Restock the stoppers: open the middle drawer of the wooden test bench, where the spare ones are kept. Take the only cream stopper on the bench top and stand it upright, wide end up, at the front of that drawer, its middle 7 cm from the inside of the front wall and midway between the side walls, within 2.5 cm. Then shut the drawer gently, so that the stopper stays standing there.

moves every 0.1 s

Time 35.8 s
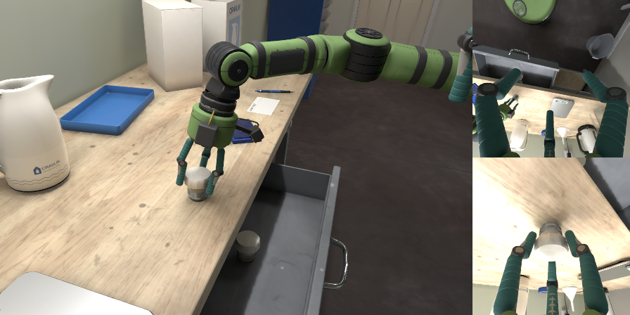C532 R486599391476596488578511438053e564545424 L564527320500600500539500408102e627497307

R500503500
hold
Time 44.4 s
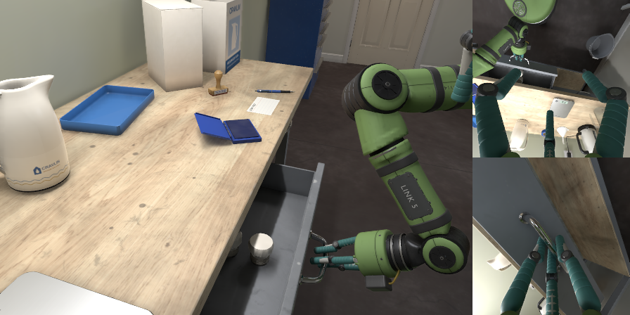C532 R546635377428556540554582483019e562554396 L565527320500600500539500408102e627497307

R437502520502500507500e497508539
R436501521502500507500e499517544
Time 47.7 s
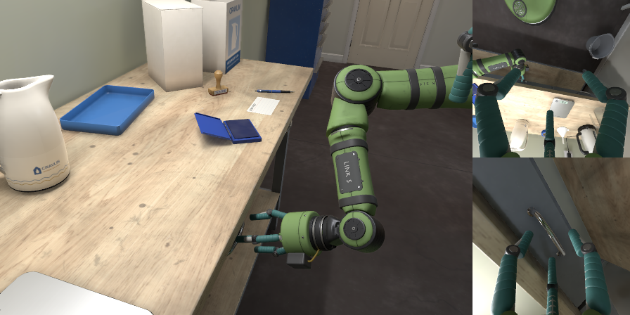C532 R516630386422546542545588485069e563562419 L564527320500600500539500408102e627497307

R539498486e499503488
R531500489
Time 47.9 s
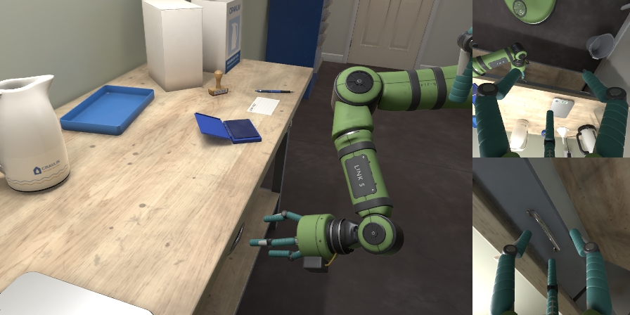C532 R522630384422547541545588485070e563562417 L564527320500600500539500408102e627497307

R519501494
hold
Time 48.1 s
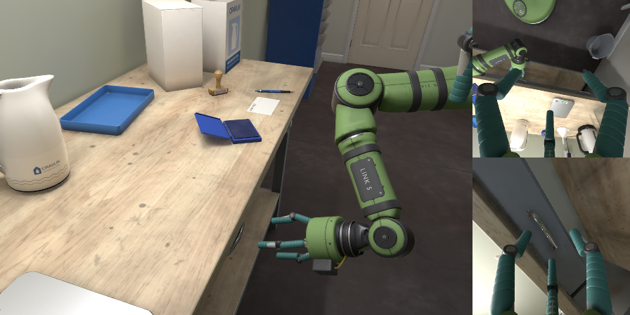C532 R525630383422546541545588485070e563563416 L564527320500600500539500408102e627497307

hold
R500500500
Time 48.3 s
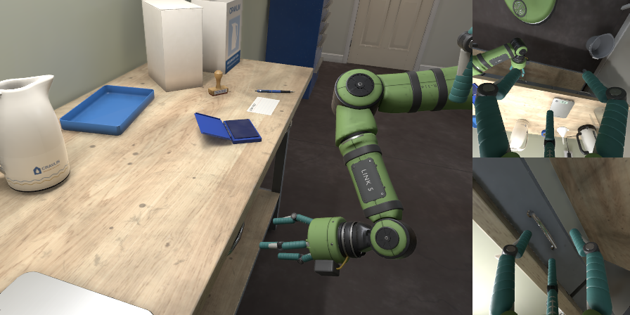C532 R526630383422546542545588485070e563563416 L564527320500600500539500408102e627497307

hold
hold
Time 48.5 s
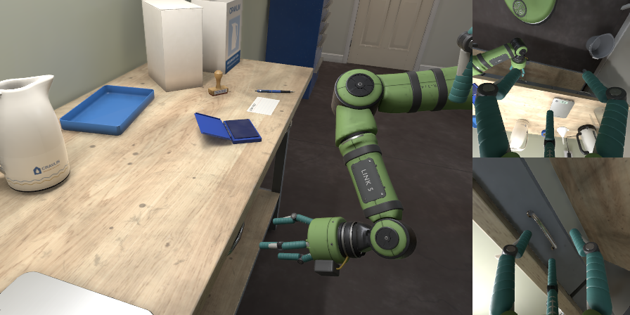C532 R526630383422546542545588485070e563563416 L564527320500600500539500408102e627497307

hold
hold
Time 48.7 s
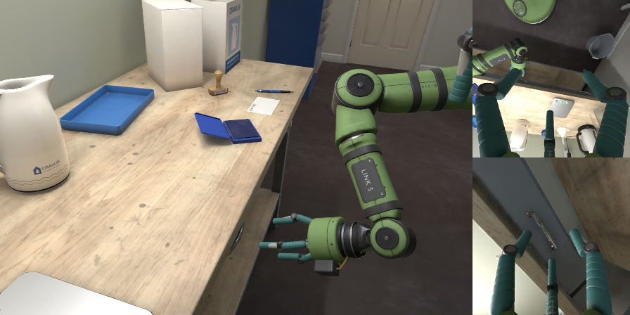C532 R526630383422546542545588485070e563563416 L564527320500600500539500408102e627497307

hold
hold
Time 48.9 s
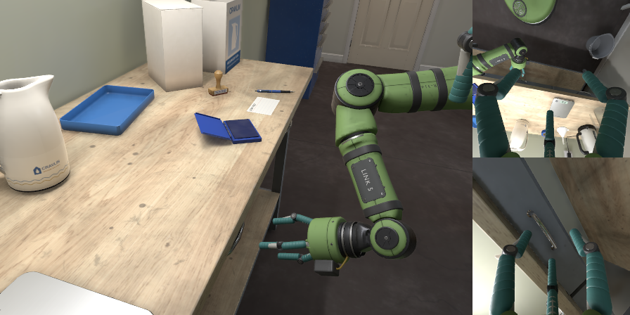C532 R526630383422546542545588485070e563563416 L564527320500600500539500408102e627497307

done
